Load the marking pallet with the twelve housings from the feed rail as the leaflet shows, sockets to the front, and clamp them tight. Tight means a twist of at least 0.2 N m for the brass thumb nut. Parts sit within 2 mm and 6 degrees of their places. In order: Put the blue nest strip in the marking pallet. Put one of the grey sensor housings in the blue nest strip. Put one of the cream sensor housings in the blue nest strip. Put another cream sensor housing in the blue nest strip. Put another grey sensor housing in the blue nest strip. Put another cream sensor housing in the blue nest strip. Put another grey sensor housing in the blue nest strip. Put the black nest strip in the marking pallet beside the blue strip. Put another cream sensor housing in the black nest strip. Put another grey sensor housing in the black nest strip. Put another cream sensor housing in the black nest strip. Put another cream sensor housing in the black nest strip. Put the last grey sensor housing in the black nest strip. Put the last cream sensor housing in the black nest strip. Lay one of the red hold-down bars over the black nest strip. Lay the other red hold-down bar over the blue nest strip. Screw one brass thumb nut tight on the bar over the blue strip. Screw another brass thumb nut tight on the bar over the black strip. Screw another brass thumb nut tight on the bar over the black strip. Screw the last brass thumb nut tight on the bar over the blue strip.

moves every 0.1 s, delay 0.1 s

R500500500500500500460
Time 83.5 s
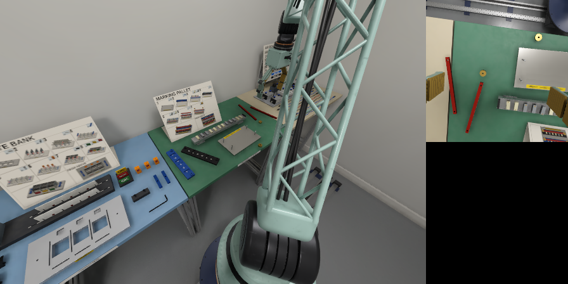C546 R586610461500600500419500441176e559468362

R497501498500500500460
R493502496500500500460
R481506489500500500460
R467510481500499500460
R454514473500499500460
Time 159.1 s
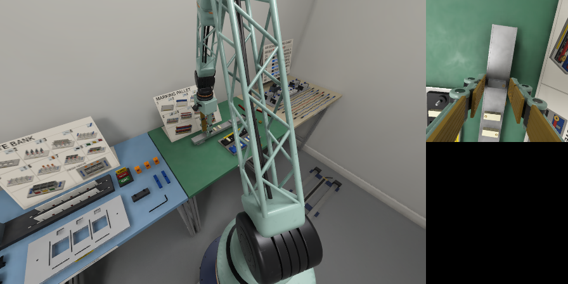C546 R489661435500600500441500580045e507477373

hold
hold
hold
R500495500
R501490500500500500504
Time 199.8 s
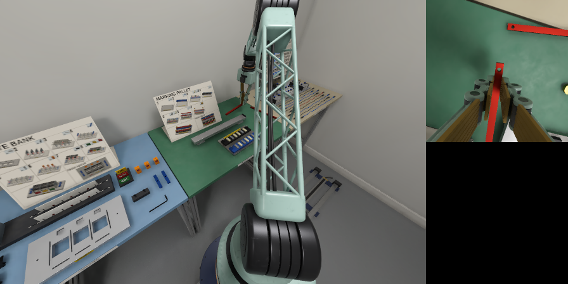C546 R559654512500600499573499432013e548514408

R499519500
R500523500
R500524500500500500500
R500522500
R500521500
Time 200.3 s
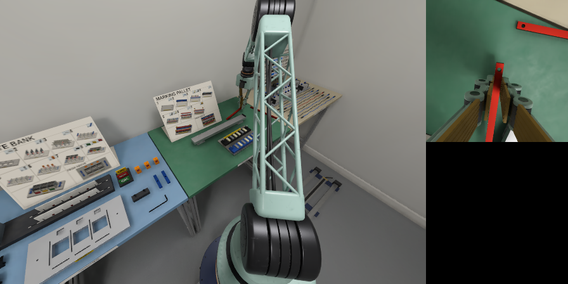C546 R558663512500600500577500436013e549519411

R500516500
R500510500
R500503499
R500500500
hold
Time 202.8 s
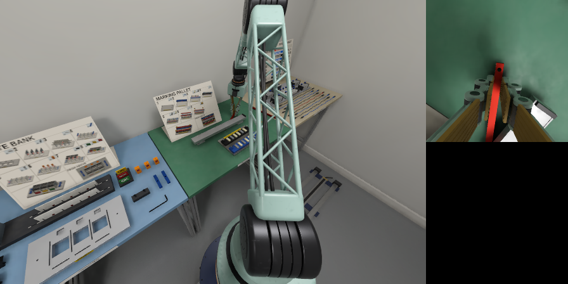C546 R542671499500600501590500457013e539511407

R479500480499503501500
R480499480499503501500
R480500481499502500500
R482499482499502500500
R486499487499502500500
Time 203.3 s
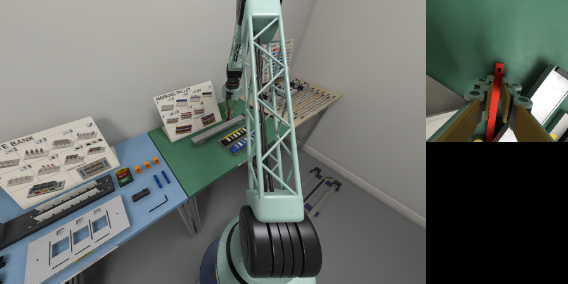C546 R532671490500600501588501453013e532505403

R491500491
R496500497498501501500
R500499499499502501500
R502500499499506501500
R502500498500510501500
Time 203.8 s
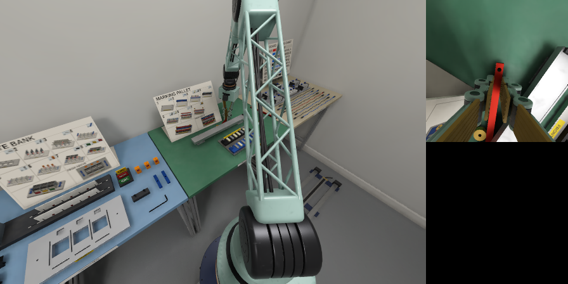C546 R527671485500600500587500450013e530503401

R502500498500514500500
R502500498500515500500
R501500498500512500500
R501499499499508500500
hold
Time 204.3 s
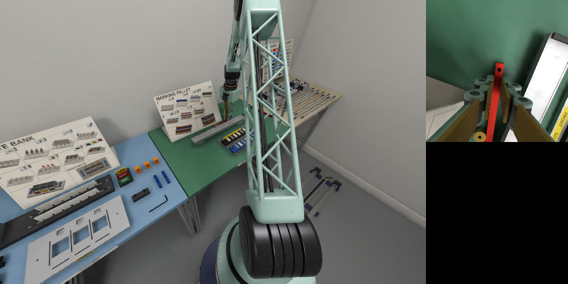C546 R528671484500600500574501432013e531502401

R500497500499502500500
R500488499500501500500
R500476500
R500465500
R500463500
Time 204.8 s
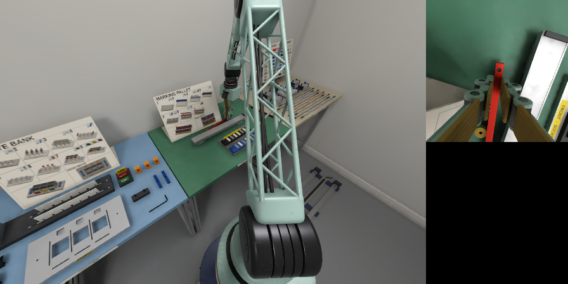C546 R528666484500600501571500429013e531500398

R500469500
R500480500
R500492500
hold
hold
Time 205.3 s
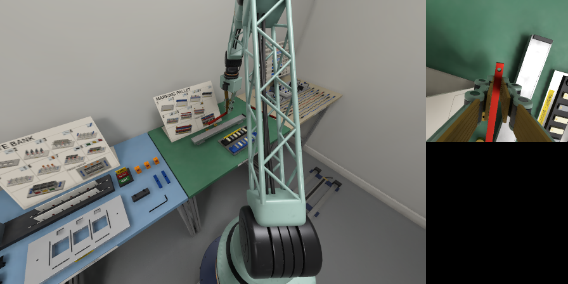C546 R528653484500600500571500429013e531493393

hold
hold
R503500497
R508500490500501500500
R519499477500502500500
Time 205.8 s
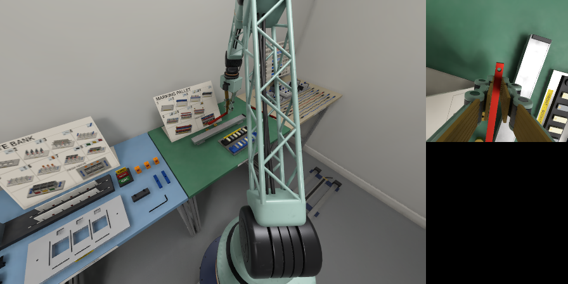C546 R528653483500600500571500429013e531493393

R529499464500504500500
R537499453500505501500
R540499449499505501500
R540499451498504500500
R535500456497504499500
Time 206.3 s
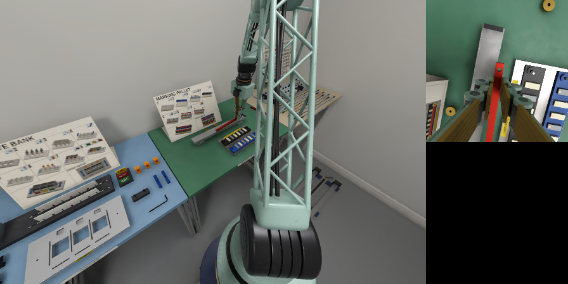C546 R545653462499600503565503424013e540482382

R524505469
R513509483497502499500
R505514494
R502514498
R500509500
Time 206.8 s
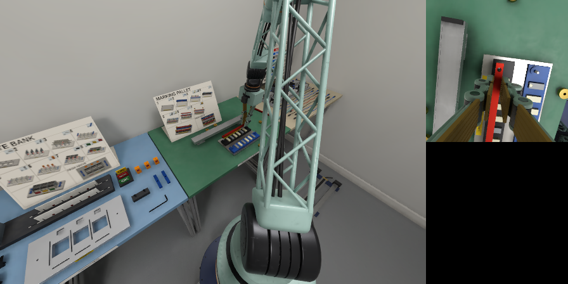C546 R554657450499600500562500422013e547479378

hold
hold
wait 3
R500501500
R500503500
R500504500
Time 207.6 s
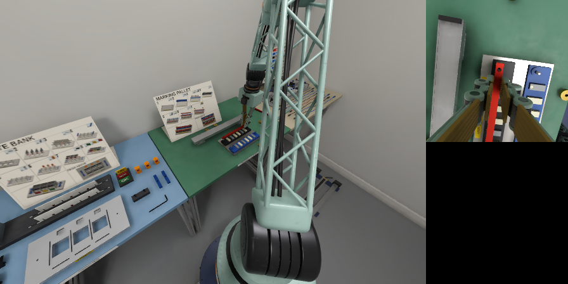C546 R554659450500600500562500422013e547480380

R500505500
R500505500
R500506500
R500506500
R500504500
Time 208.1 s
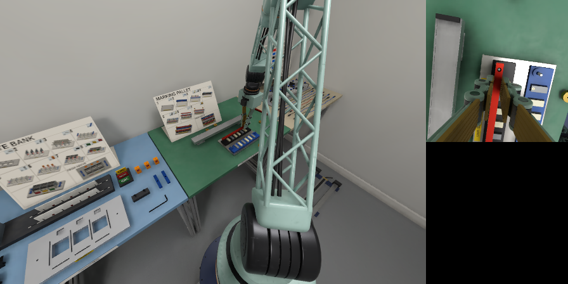C546 R554662451500600500562500422013e547482381

R501502499
hold
R501501501
R500501501
R499501501
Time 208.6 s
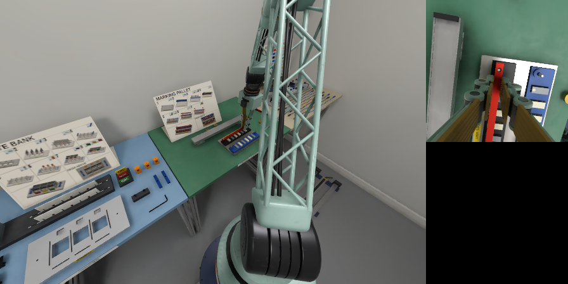C546 R555663451500600501563501422013e547482382

hold
R499500499
R500501499
R500503500
R501503501
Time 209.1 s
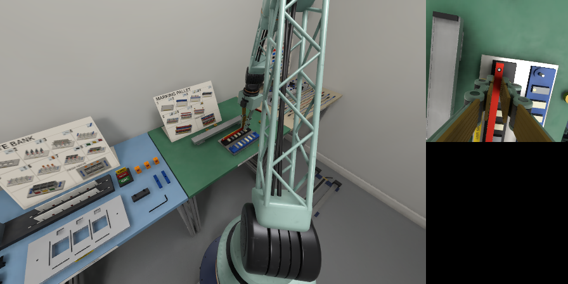C546 R554664450500600500562500422013e547483382

hold
hold
hold
R500500500500500500510
R500501500500500500509
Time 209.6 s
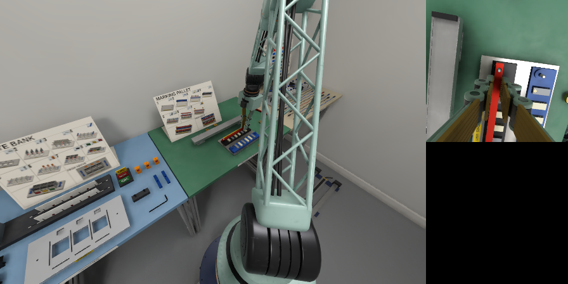C546 R554664451500600500562500422013e547483383

hold
hold
R500499500
R500495500
R500490500
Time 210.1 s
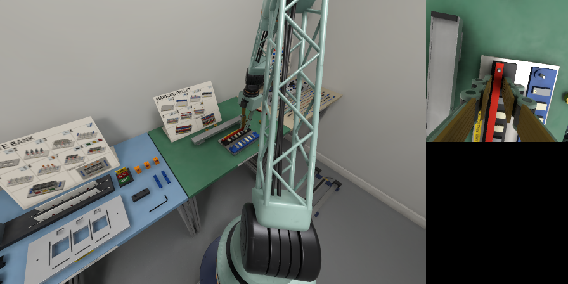C546 R554665451500600500562500422022e547483383

R500480500
R501474501500501500500
R507476508500506500500
R515485518500512500510
R527495532499521500500
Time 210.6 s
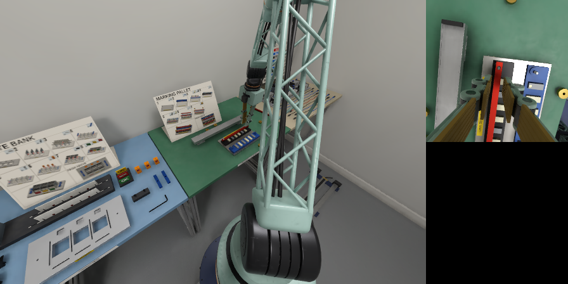C546 R555655452500600501560501420022e547478378

R536499543499529500500
R541501550500534500500
R543501552500535500500
R544501552501535499500
R545502553502536499500
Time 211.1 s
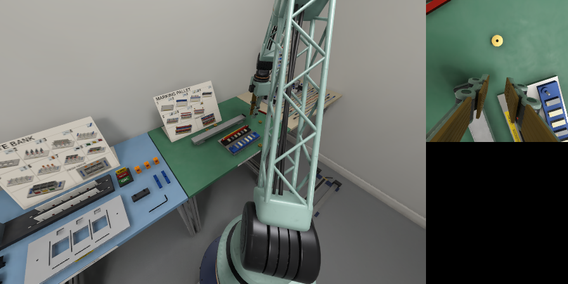C546 R573653473499600499514499401032e557489388

R544502552502536498500
R543502552502535498500
R542503551502534498500
R539503546503531499500
R529508535503523499500
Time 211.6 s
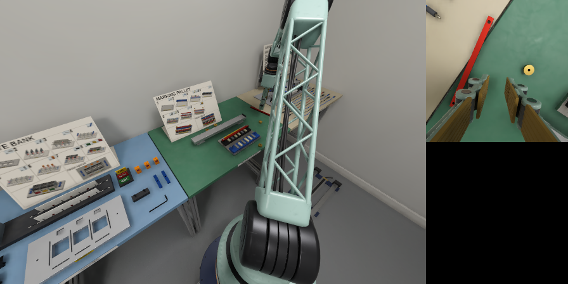C546 R595653499499600497452497412032e570510402

R518515522503515498500
R508522511503507498500
R502525504
R500521501
R499512500
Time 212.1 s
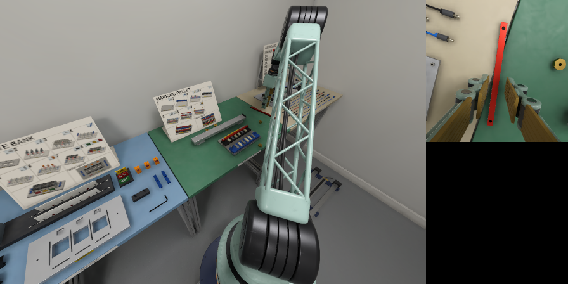C546 R604661510499600499432499427032e575524409

hold
R499502500
hold
hold
R500504500
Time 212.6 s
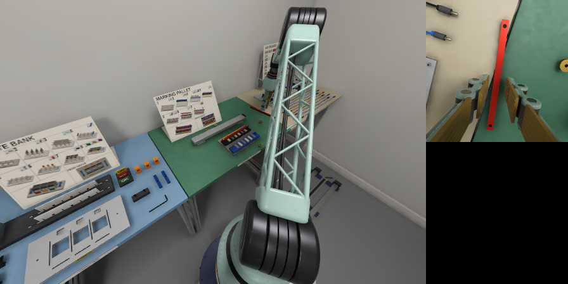C546 R604664510500600500432500426032e575524409

R500508500
R500516500
R500521500
R500519500
R500512500
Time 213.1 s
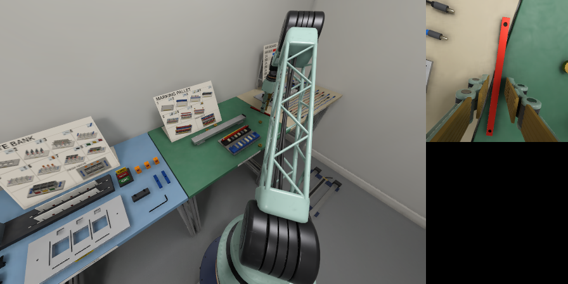C546 R604670510500600500432500426032e575528411

hold
hold
hold
hold
R500500500500500500468
hold
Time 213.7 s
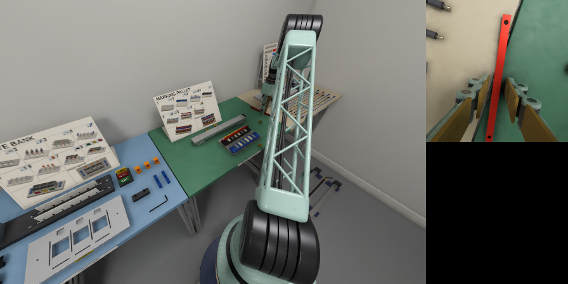C546 R604673510500600500432500426032e576529411

hold
hold
hold
hold
R500498500
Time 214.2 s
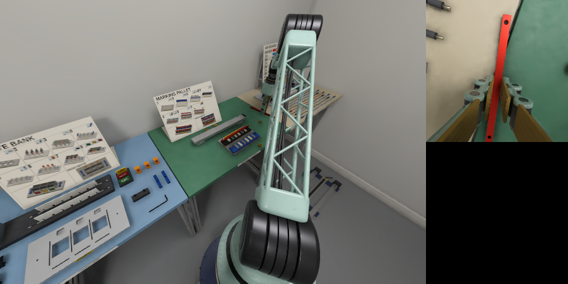C546 R604673510500600500432500426013e576529411

R500495500
R500485500
R500472500
R498462496500498500500
R494460489499495500500
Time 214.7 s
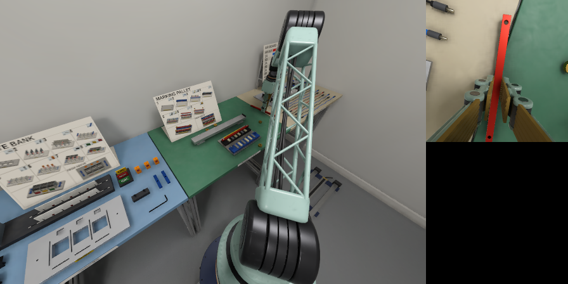C546 R604667510500600501432501426013e575525410

R486468477499489500500
R476480461499482500500
R469491449499477500500
R466496444498475500500
R465498443497474501500
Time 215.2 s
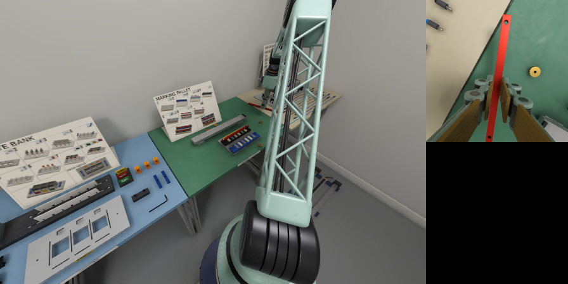C546 R595654495501600503452503412013e569504398

R464500442496473501500
R465499442497473501500
R465499442497474501500
R465499442497474501500
R465500442497473501500
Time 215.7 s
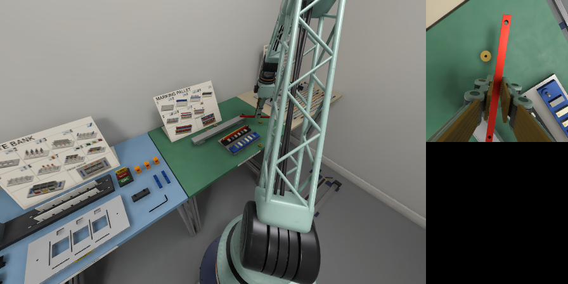C546 R577653466501600503498503400013e559484382

R465500442497473501500
R465500443497473501500
R466500445497474500500
R468500448497476500500
R474503458497481501500
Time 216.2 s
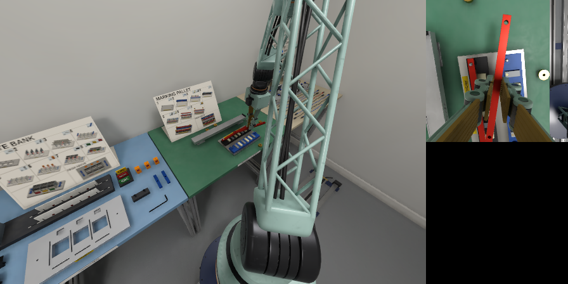C546 R559653436501600503545502411013e549471368

R483508473497487501500
R492512487497493502500
R498515496
R500512500
R500507501
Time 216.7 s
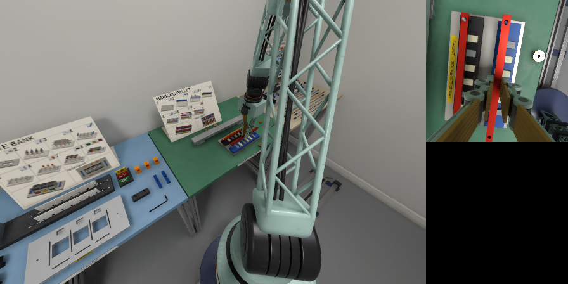C546 R551657423500600501563500422013e545469366

hold
hold
hold
R500500500
R500501500
R500503500
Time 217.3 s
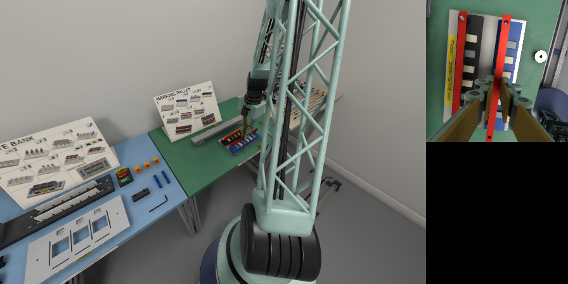C546 R551659423500600500563501422013e545470368

R500504500
R500505500
R500505500
R500506500
R500505500
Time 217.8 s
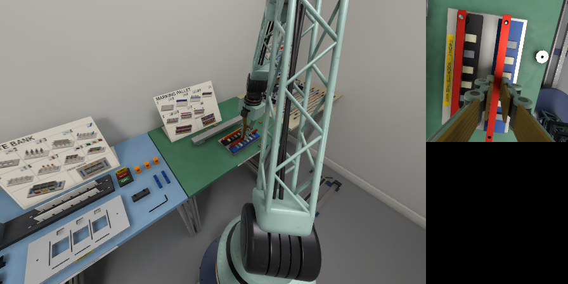C546 R551661423500600500563501422013e546471369

R500504499
R501502499
R501501500
hold
R500501501
